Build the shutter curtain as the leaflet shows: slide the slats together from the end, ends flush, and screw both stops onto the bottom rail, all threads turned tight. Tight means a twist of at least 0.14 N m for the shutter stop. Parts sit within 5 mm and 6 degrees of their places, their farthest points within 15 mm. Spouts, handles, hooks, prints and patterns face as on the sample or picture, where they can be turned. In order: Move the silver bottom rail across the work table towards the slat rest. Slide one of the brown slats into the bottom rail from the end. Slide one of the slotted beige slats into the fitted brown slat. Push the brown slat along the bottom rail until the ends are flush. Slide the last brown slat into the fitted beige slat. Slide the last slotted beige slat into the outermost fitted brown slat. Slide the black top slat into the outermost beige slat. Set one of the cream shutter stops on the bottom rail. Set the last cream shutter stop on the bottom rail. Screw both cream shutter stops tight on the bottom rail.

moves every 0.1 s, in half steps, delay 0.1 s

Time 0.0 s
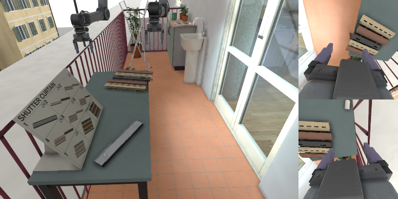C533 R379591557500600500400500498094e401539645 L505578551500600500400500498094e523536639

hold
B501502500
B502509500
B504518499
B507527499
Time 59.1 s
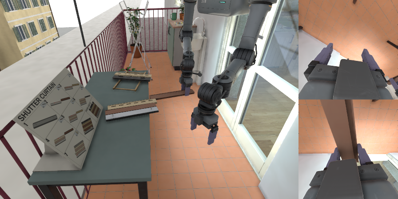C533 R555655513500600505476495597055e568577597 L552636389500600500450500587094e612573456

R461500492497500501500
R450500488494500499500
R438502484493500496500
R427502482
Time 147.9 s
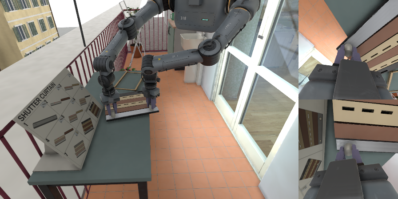C533 R441647447500600500592500539025e467545507 L497647461500600500432500573025e564559442

R498500499500590500500 L500500500500590500500
R500500500500602500500 L500500500500602500500
R500500500500606500500 L502500501500606500500
R500500500500590500500 L502500501500590500500e490474490
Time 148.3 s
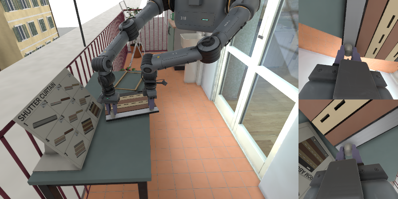C533 R441647447500600500594500467025e468547507 L496647461500600499499501600025e562555440

R500500500500562500500 L502500501500560500500
R497500501500542500500 L502500501500542500500
R498500499500534500500 L502500501501536498500
R498500499500534500500 L502500501501534498500
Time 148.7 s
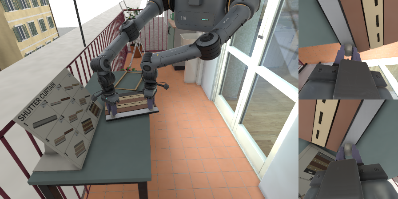C533 R441647447500600500575500434025e469547507 L496647461500600500537500593025e561551439

R500500500499536502500 L503500499500534500500
R499500502499552502500 L503500499500550500500
R498500499500578500500 L500500500501580498500
R497500498500598500500 L500500500500600500500
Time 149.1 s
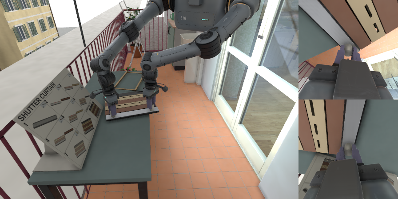C533 R441647447500600500540500408025e468548508 L496647461500600500572500569025e559549438

R500500500500604500500 L502500501500604500500
R500500500500606500500 L502500501501606498500e482464499
R500500500500606500500 L500500500500606500500
R500500500500590500500 L500500500500590500500
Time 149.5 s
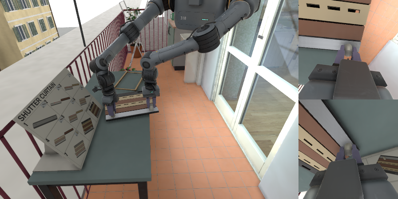C533 R441647447500600500462500408025e468550509 L497647461500600500600500495025e556542437

R500500500500562500500 L500500500500562500500
R500500500500542500500 L500500500500542500500
R503500499500536500500 L500500500500534500500
R503500499500534500500 L500500500500534500500
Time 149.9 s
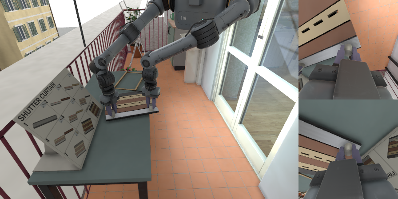C533 R441647447500600500429500429025e468551510 L497647461500600500591500458025e555538438

R502500501500534500500 L499500502500534500500
R500500500500550500500 L497500501500550500500
R500500500500578500500 L497500501500580500500
R503500499500598500500 L498500499499600502500e495488502
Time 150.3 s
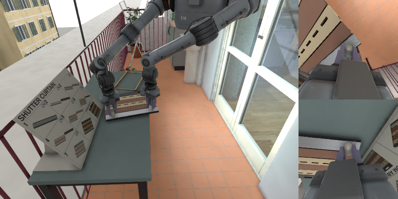C533 R441647447500600500407500464025e468553511 L497647461500600501565500424025e553535438

R503500499500606500500 L498500499499606502500e500502500
R503502499500590500500 L498500499500590500500e502506501
R502500501500562500500 L496500500499560502500
R502500501500542500500 L497500498499542502500
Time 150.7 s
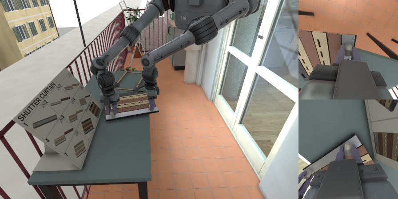C533 R441647447500600500404500529025e468555513 L497647461500600500506500400025e553535439

R502502501500536500500 L497500498499536502500e500502500
R503500499500534500500 L497500498499534502500
R503500499500534500500 L498500499499534502500
R503500499500534500500 L496500500499534502500
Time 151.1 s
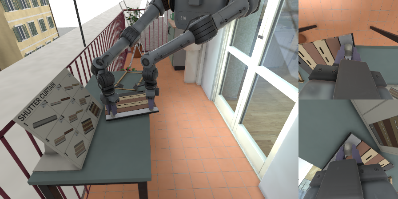C533 R441647447500600500415500553025e469557514 L497647461501600500479500402025e552534439

R503500499500534500500 L496500500499534502500
R502500501500534500500 L497500498499534502500
R502502501500534500500 L497500498500534500500e503498499
R503502499500534500500 L497500501499536502500e504508497
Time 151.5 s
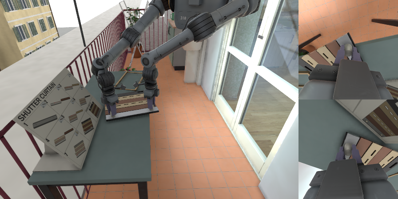C533 R440647447500600500433500574025e469558515 L497647461501600500454500411025e551533439

R503500499500534500500 L497500501501536503500
R502500501500534500500 L498500499502534501500
R502500501500536500500 L497500498499534502500e500498500
R503500499500536500500 L497500501499534502500e500506500
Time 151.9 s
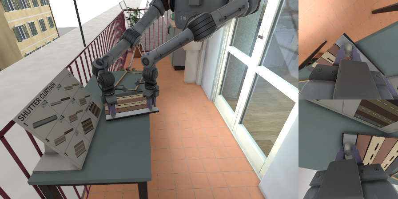C533 R441647447500600500455500589025e469560516 L497647461501600500431500427025e551532439

R503502499500534500500 L497500501500534500500
R503500499500534500500 L498500499502534501500e501502498
R502500501500534500500 L498500499501534503500e506508494
R503500499500550500500 L498500499499552502500e501502498
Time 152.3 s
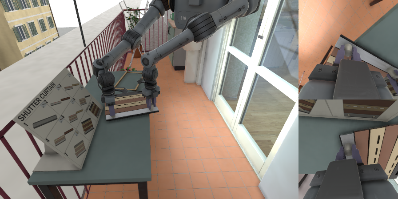C533 R441647447500600500480500598025e470561517 L497647461500600500415500448025e552533439

R503500499500580500500e507512504 L497500501500580500500e497498501
R503500499500588500500 L497500501500588500500
R503500499500578500500 L498500499500578500500
R502500501501554498500 L498500499502554501500
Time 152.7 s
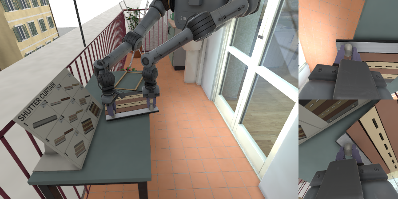C533 R441647447499600500539500592025e472565518 L497647461501600500400501505025e550531440

L498500499502524501500
R501500498500504500500
hold
hold
R502500501500500500510 L500500500500500500510
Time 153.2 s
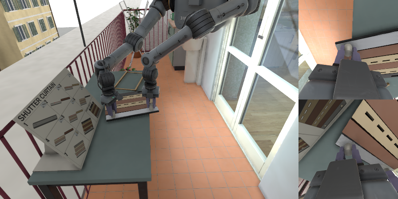C533 R441647447500600500548500587025e473565518 L497647461500600500401500516025e550530441

hold
hold
hold
hold
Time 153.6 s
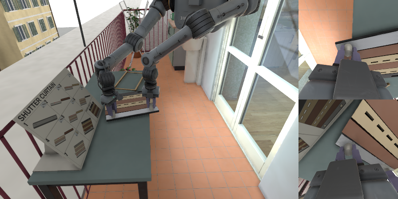C533 R441647447500600500549500587035e473566519 L497647461500600500401500516035e550529441

R498500499 L500500500
hold
hold
R500500500500486500500 L500500500500484500500
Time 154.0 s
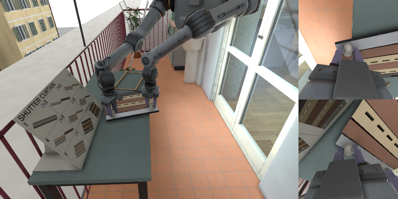C533 R441647447500600500549500587035e473566518 L497647461500600500401500516035e550529441

R500500500500460500500 L500500500500458500500
R500500500500432500500 L500500500500432500500
R500500500500410500500 L500500500500410500500
R500500500501398498500 L500500500500398500500
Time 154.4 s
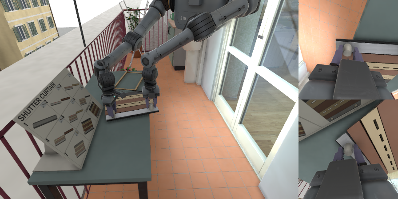C533 R441647447499600500503500600035e471563517 L497647461500600500405500468035e552534439

R500500500501394498500 L501500498500394500500
R500498500500394500500 L501500498498394499500
R499500502500394500500 L500500500498394499500
R499500502500394500500 L499500502500396500500
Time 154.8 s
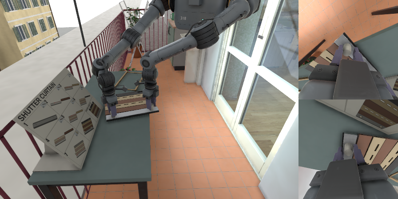C533 R441647447500600500429500571035e469558515 L497647461500600500458500409035e556541438

R500498500500394500500 L500500500500396500500
R500500500500394500500 L500500500500394500500
R500500500500394500500 L500502500500394500500
R500500500500394500500 L500502500500394500500
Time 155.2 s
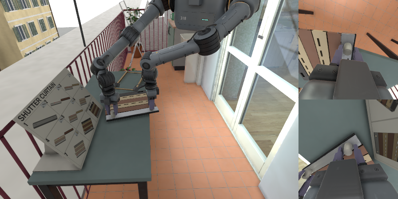C533 R441647447500600500400500497035e468555513 L497647461500600500536500407035e559548438

R500500500500394500500 L500500500500394500500
R500500500502394501500 L500500500500394500500
R500500500502394501500 L500500500500394500500
R501498498500394500500 L500500500500394500500
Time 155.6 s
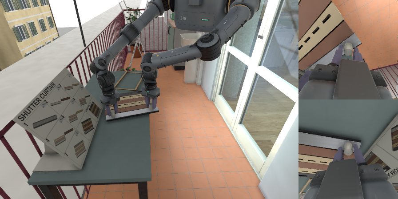C533 R441647447500600500433500426035e468552510 L497647461500600500593500462035e562554439

R500500500500394500500 L500500500500394500500
R498500499500394500500 L499500502500394500500
R500500500500394500500 L500500500500394500500e502510508
R500500500500394500500 L500500500500394500500e498500503
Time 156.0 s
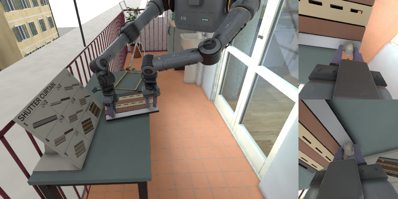C533 R441647447500600500508500400035e468549509 L497647461500600500591500541035e564559441

R498500499500394500500 L500500500500394500500e499500502
R501500498500394500500 L500502500500394500500e497500501
R503500499500394500500 L500500500501394498500
R500500500500394500500 L500500500500394500500e499502502
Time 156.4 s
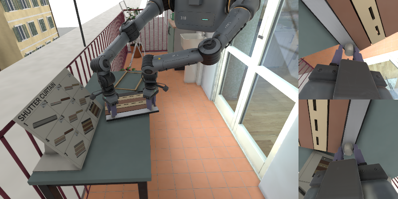C533 R441647447500600500578500437035e468547508 L497647461500600500533500594035e564559442

R499500502500394500500 L502500501500394500500e499498497
R500500500500394500500 L500498500500394500500e501498498
R498498499500396500500 L500500500500394500500e498498499
R500498500500404500500 L500500500500404500500
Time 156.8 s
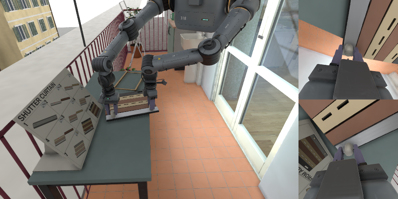C533 R441647447500600500599500513035e467545507 L497647461500600499454501589035e564559442

R500500500500420500500 L500500500500420500500
R500500500500448500500 L502500501500446500500
R500500500500478500500 L500500500500476500500
R500500500
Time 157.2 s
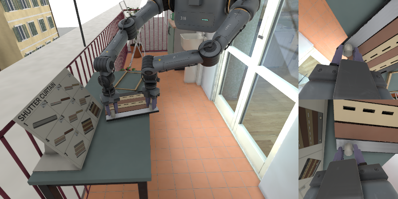C533 R441647447500600500586500552035e467544507 L497647461500600499422501563035e565561443

R500500500
hold
R500500500500500500480 L500500500500500500480
hold
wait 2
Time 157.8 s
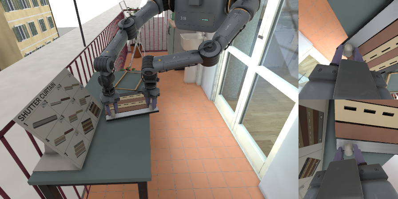C533 R441647447500600500586500552030e466544507 L497647461500600500422501563035e565561443

hold
hold
hold
hold
R500500500500514500500 L500500500502516501500
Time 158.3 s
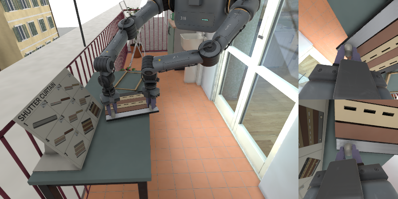C533 R441647447500600500586500552025e466544508 L497647461500600499422501563025e565561443

R500500500500540500500 L500500500502540501500
R498500499500566500500 L500500500500564500500e494480490
R498500499500586500500 L500500500500586500500
R500500500500598500500 L502500501500600500500
